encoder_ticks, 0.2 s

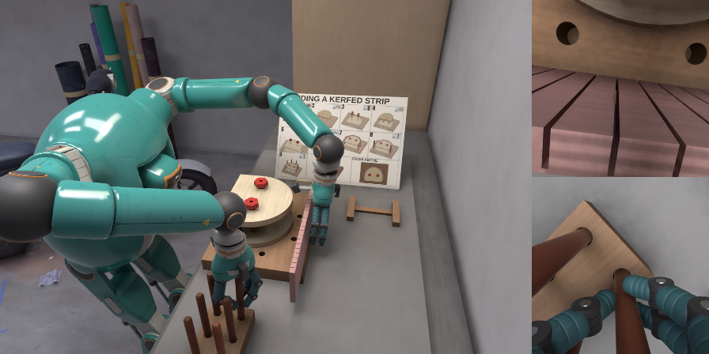R joints 127 80 -118 113 106 -65 -2, 451 -284 102, 0 0 -100, 64 77 0, 4, tips 0 -11 145, 12 10 146, -12 12 146. L joints 112 30 -94 59 110 -80 -35, 574 36 69, -9 0 -100, -11 99 1, 109, tips 0 64 145, 12 -62 147, -12 -63 146. Torso joints 442. Base. Camera 675 -774 739, -24 81 -53, 97 25 -6
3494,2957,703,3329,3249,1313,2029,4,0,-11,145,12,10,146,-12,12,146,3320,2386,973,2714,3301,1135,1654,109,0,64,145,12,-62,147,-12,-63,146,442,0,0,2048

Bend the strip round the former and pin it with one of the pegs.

3494,2957,703,3328,3249,1313,2029,0,0,0,140,12,3,143,-12,2,142,3321,2401,974,2750,3297,1142,1675,110,0,64,145,12,-63,147,-12,-63,147,442,0,0,2048
